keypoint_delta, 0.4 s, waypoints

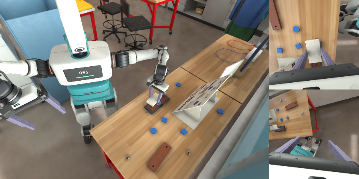R -346 555 313, 24 97 10, -87 26 -43, 128. L 169 792 616, -1 100 -1, -76 0 64, 56. Base. Camera 948, 3 75 66, 100 -4 0

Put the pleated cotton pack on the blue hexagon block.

R500499500500501500500501500 L545521563514500499488500504 B500500500
